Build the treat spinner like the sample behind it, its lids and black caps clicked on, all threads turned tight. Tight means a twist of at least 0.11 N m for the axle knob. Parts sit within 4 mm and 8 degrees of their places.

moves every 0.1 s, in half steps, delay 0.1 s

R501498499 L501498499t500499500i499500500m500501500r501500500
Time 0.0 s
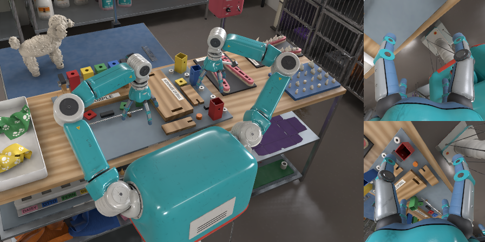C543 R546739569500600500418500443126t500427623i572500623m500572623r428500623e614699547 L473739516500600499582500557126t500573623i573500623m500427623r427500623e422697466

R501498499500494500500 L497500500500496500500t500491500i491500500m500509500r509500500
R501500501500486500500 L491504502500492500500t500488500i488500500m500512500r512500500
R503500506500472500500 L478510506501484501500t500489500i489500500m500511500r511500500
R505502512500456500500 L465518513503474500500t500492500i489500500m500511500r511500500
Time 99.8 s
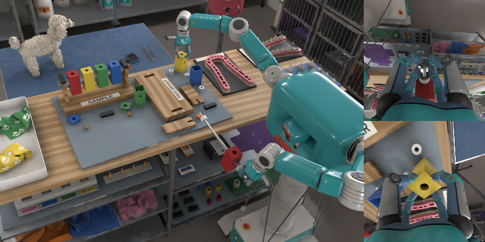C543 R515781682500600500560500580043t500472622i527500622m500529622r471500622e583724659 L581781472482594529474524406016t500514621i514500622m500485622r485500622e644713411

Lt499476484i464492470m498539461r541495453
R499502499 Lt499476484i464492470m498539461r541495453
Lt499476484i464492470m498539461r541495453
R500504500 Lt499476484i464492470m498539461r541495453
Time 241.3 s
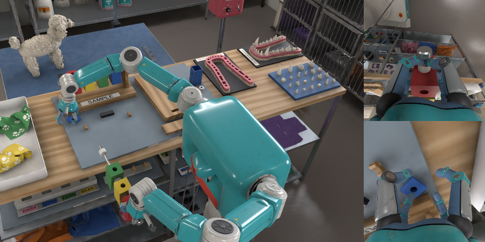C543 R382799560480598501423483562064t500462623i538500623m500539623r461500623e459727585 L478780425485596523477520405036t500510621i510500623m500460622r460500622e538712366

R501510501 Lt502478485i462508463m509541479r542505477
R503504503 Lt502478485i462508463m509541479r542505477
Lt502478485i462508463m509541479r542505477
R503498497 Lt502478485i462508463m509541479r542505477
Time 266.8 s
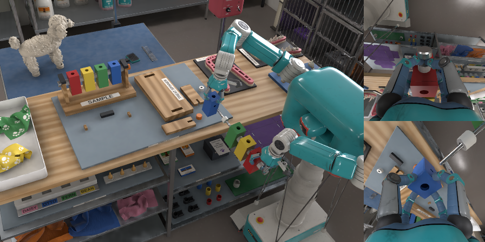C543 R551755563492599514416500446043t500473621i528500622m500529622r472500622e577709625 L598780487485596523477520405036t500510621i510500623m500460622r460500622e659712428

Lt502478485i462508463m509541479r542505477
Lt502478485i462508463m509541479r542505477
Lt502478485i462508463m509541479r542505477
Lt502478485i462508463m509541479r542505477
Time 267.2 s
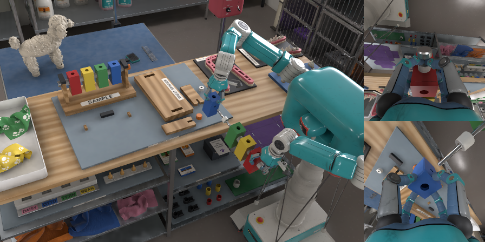C543 R551755563492599514416500446043t500473621i528500622m500529622r472500622e577709625 L598780487485596524477520405036t500510621i510500623m500460622r460500622e659712428

Lt502478485i462508463m509541479r542505477
Lt502478485i462508463m509541479r542505477
Lt502478485i462508463m509541479r542505477
Lt502478485i462508463m509541479r542505477
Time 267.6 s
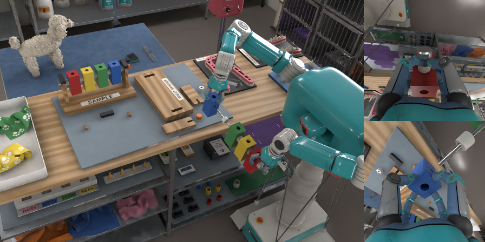C543 R551755563492599514415500447043t500473621i528500622m500529622r472500622e577709625 L598780487485596524477520405036t500510621i510500623m500460622r460500622e659712428

Lt502478485i462508463m509541479r542505477
Lt502478485i462508463m509541479r542505477
Lt502478485i462508463m509541479r542505477
Lt502478485i462508463m509541479r542505477
Lt502478485i462508463m509541479r542505477
Lt502478484i462508463m509541478r542505477
Lt502478484i462508463m509541478r542505477
Lt502478485i462508463m509541479r542505477
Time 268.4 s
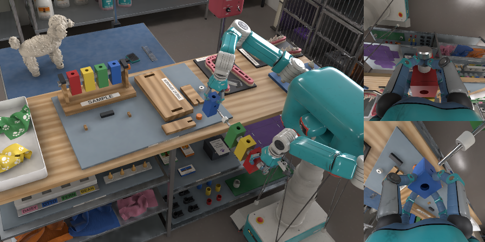C543 R551755563492599514415500447043t500473621i528500622m500529622r472500622e577709625 L598780487485596524477520405036t500510621i510500623m500460622r460500622e659712428

Lt502478485i462508463m509541479r542505477
Lt502478485i462508463m509541479r542505477
Lt502478485i462508463m509541479r542505477
Lt502478485i462508463m509541479r542505477
Lt502478485i462508463m509541479r542505477
Lt502478484i462508463m509541478r542505477
Lt502478484i462508463m509541478r542505477
Lt502478485i462508463m509541479r542505477
Lt502478485i462508463m509541479r542505477
Lt502478485i462508463m509541479r542505477
Lt502478485i462508463m509541479r542505477
Lt502478485i462508463m509541479r542505477
Lt502478485i462508463m509541479r542505477
Lt502478484i462508463m509541478r542505477
Lt502478484i462508463m509541478r542505477
Lt502478485i462508463m509541479r542505477
Lt502478485i462508463m509541479r542505477
Lt502478485i462508463m509541479r542505477
Lt502478485i462508463m509541479r542505477
Lt502478485i462508463m509541479r542505477
Lt502478485i462508463m509541479r542505477
Lt502478484i462508463m509541478r542505477
Lt502478484i462508463m509541478r542505477
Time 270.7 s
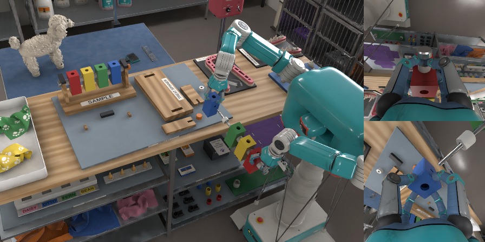C543 R551755563492599514415500447043t500473621i528500622m500529622r472500622e577709625 L598780487485596524477520405036t500510621i510500623m500460622r460500622e659712428

Lt502478485i462508463m509541479r542505477
Lt502478485i462508463m509541479r542505477
Lt502478485i462508463m509541479r542505477
Lt502478485i462508463m509541479r542505477
Lt502478485i462508463m509541479r542505477
Lt502478484i462508463m509541478r542505477
Lt502478484i462508463m509541478r542505477
Lt502478485i462508463m509541479r542505477
Lt502478485i462508463m509541479r542505477
Lt502478485i462508463m509541479r542505477
Lt502478485i462508463m509541479r542505477
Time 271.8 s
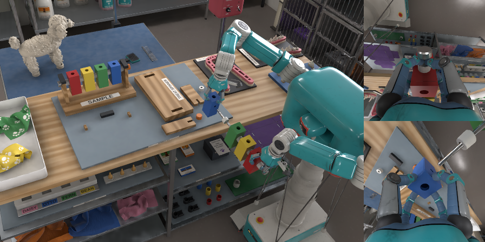C543 R551755563492599514415500447043t500473621i528500622m500529622r472500622e577709625 L598780487485596524477520405036t500510621i510500623m500460622r460500622e659712428

Rt500532481m501455468 Lt502478485i462508463m509541479r542505477
Lt502478484i462508463m509541478r542505477
Lt502478484i462508463m509541478r542505477
Lt502478485i462508463m509541479r542505477
Lt502478485i462508463m509541479r542505477
Lt502478485i462508463m509541479r542505477
Lt502478485i462508463m509541479r542505477
Lt502478485i462508463m509541479r542505477
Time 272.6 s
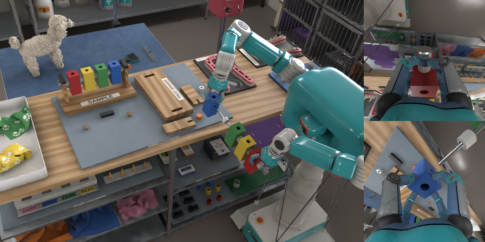C543 R551755563492599514415500447043t500473622i528500622m500529622r472500622e577709625 L598780487485596524477520405036t500510621i510500623m500460622r460500622e659712428

Lt502478484i462508463m509541478r542505477
Lt502478484i462508463m509541478r542505477
Lt502478485i462508463m509541479r542505477
Lt502478485i462508463m509541479r542505477
Lt502478485i462508463m509541479r542505477
Lt502478485i462508463m509541479r542505477
Lt502478485i462508463m509541479r542505477
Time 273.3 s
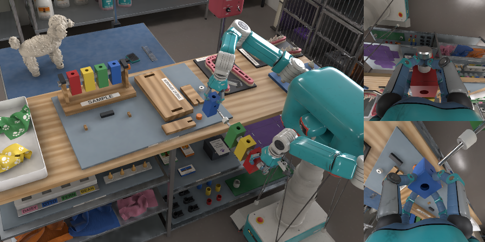C543 R551755563492599514415500447043t500473622i528500622m500529622r472500622e577709625 L598780487485596524477520405036t500510621i510500623m500460622r460500622e659712428

Lt502478484i462508463m509541478r542505477
Lt502478484i462508463m509541478r542505477
Lt502478485i462508463m509541479r542505477
Lt502478485i462508463m509541479r542505477
